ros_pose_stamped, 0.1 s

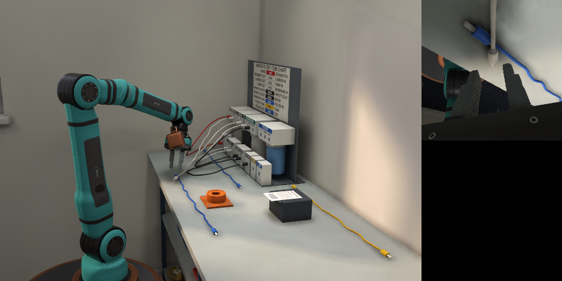R 397 176 64, -22 -35 -91, 85 -53 0, 30. Camera -33 -1621 623, 30 92 -24, 95 -31 0
pose: {position: {x: 0.3971, y: 0.1761, z: 0.0636}, orientation: {x: 0.856, y: 0.471, z: -0.187, w: 0.103}}
gripper: {position: 0.0295}

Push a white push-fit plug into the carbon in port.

pose: {position: {x: 0.3919, y: 0.1695, z: 0.0322}, orientation: {x: 0.850, y: 0.470, z: -0.209, w: 0.115}}
